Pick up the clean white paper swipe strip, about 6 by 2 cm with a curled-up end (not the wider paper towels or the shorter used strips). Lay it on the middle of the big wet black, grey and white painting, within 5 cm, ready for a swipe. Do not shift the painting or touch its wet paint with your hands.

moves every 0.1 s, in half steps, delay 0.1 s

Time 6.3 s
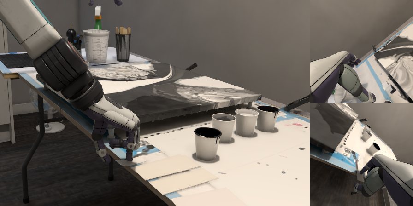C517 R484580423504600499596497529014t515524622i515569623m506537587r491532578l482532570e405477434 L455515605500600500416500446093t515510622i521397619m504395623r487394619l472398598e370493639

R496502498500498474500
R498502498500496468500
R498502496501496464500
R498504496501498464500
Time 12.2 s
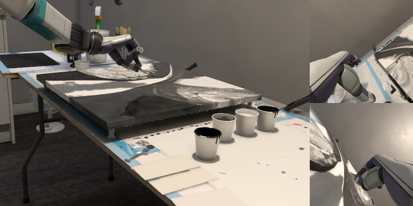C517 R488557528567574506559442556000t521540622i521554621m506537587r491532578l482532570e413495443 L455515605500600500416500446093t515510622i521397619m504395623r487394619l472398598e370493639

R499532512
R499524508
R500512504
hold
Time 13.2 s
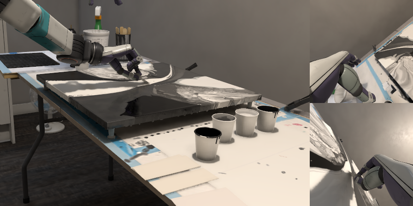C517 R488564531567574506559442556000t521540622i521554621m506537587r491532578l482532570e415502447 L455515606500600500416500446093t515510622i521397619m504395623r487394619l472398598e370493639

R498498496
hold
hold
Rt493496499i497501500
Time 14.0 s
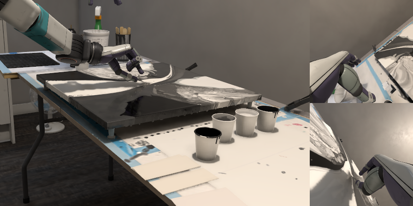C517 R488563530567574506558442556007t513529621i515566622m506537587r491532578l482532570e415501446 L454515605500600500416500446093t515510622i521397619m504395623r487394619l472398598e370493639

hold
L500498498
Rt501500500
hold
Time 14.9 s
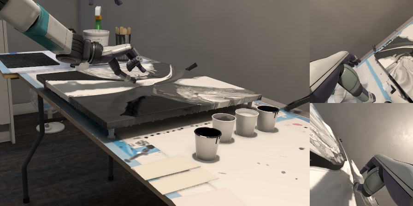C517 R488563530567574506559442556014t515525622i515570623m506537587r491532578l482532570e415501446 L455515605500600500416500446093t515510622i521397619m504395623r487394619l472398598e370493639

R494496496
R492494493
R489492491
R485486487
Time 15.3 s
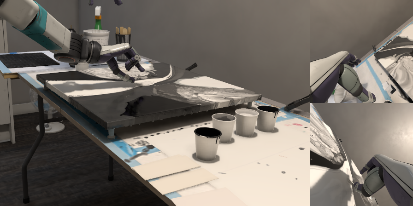C517 R487562529567574506559442556014t515525622i515570623m506537587r491532578l482532570e414500445 L455515605500600500416500446093t515510622i521397619m504395623r487394619l472398598e370493639

R481478483
R476462476
R472444474
R468428470
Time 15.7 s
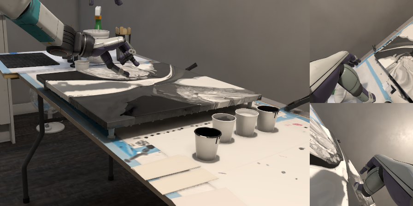C517 R482556524567574506559442556014t515525622i515570623m506537587r491532578l482532570e412494441 L455515605500600500416500446093t515510622i521397619m504395623r487394619l472398598e370493639

R470420472
R476428478
R481442485
R491466491
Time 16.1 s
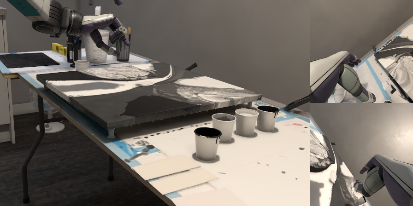C517 R476540519567574506559442556014t515525622i515570623m506537587r491532578l482532570e407478435 L455515606500600500416500446093t515510622i521397619m504395623r487394619l472398598e370493639

hold
hold
R498500498 L500500498
hold
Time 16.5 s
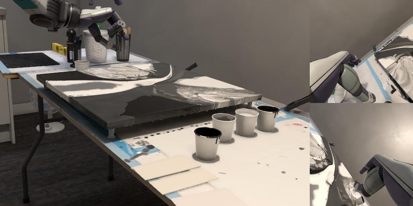C517 R476537518567574506559442556014t515525622i515570623m506537587r491532578l482532570e406474434 L455515606500600500416500446093t515510622i521397619m504395623r487394619l472398598e370493639

hold
hold
R500500500
hold
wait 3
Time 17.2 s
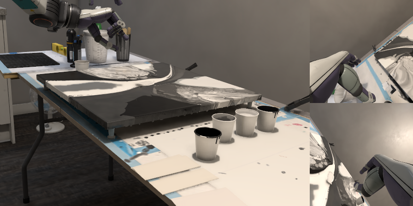C517 R475537518567574506559442556014t515525622i515570623m506537587r491532578l482532570e405474434 L455515605500600500416500446093t515510622i521397619m504395623r487394619l472398598e370493639

hold
hold
hold
hold
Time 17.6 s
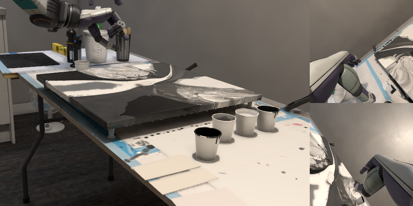C517 R475537518567574506558442557014t515525622i515570623m506537587r491532578l482532570e406474434 L455515606500600500416500446093t515510622i521397619m504395623r487394619l472398598e370493639

L500498500
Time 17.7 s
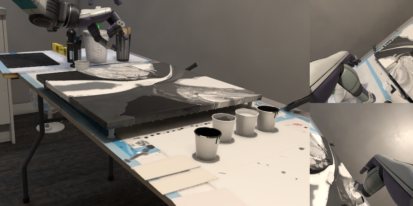C517 R475537518567574506558442557014t515525622i515570623m506537587r491532578l482532570e406474434 L455515605500600500416500446093t515510622i521397619m504395623r487394619l472398598e370493639

hold
L500498498
hold
L500500500
done
